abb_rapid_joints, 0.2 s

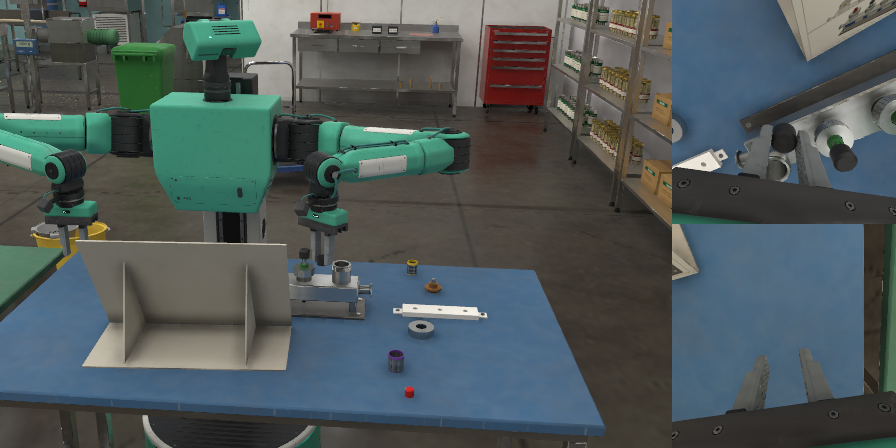R joints 104 65 -105 132 -87 84 -113, 422 -271 971, 0 1 -100, 0 -100 -1, 33. L joints 99 70 -95 125 94 -90 20, 457 327 997, 1 0 -100, -58 -81 -1, 25. Torso joints 616. Base. Camera 1963 462 1634, -94 -7 -34, -8 100 2
T_ROB_R: MoveAbsJ [103.6,64.7,-104.6,132.3,-87.4,84.0,-113.3], vmax, fine, tool0;
T_ROB_R: g_MoveTo 32.9;
T_ROB_L: MoveAbsJ [99.3,70.0,-95.4,125.3,93.7,-90.5,19.7], vmax, fine, tool0;
T_ROB_L: g_MoveTo 25.1;
Set_torso [616.1];
Set_base [0.0,0.0,0.0];

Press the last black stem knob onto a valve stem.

T_ROB_R: MoveAbsJ [104.0,64.7,-104.4,132.3,-86.8,84.3,-113.4], vmax, fine, tool0;
T_ROB_L: MoveAbsJ [104.3,65.6,-95.3,128.6,98.9,-92.1,27.3], vmax, fine, tool0;
T_ROB_L: g_MoveTo 9.8;
Set_torso [612.4];
